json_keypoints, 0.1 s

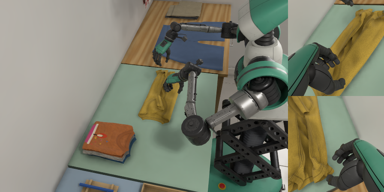R 526 -260 93, 0 0 -100, 65 76 0, 37, tips 15 21 124, 21 72 125, 4 73 126, -13 73 122, -28 75 109. L 416 -24 96, 0 0 -100, -90 43 0, 35, tips 15 -22 124, 21 -72 126, 4 -73 125, -13 -73 122, -27 -75 109. Base. Camera 267 1043 1067, 21 -70 -68, -97 -24 -6
{"right": {"points": [526.1, -260.5, 212.7, 507.9, -281.9, 92.6, 544.5, -238.6, 92.7], "thumb": [15.4, 21.0, 124.4], "index": [21.1, 72.5, 125.4], "middle": [4.1, 72.7, 125.5], "ring": [-12.7, 72.7, 121.7], "little": [-27.5, 75.0, 109.4]}, "left": {"points": [416.4, -23.6, 216.3, 391.3, -12.0, 96.3, 441.3, -35.7, 96.3], "thumb": [15.3, -21.8, 124.2], "index": [21.2, -71.8, 125.6], "middle": [4.2, -72.6, 125.2], "ring": [-12.5, -72.8, 122.0], "little": [-27.3, -74.5, 109.5]}, "base": [0.0, 0.0, 0.000]}

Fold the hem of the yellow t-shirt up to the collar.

{"right": {"points": [535.7, -258.2, 211.1, 521.5, -283.2, 91.2, 550.0, -233.9, 91.1], "thumb": [15.3, 20.2, 124.4], "index": [21.1, 72.4, 125.4], "middle": [3.9, 73.2, 125.6], "ring": [-12.8, 73.4, 121.8], "little": [-27.4, 75.0, 109.4]}, "left": {"points": [418.3, -51.6, 217.5, 394.9, -37.0, 97.5, 441.2, -67.6, 97.6], "thumb": [15.2, -21.4, 124.8], "index": [21.6, -71.9, 125.4], "middle": [3.8, -72.5, 124.7], "ring": [-12.3, -72.8, 122.2], "little": [-27.3, -74.7, 109.5]}}
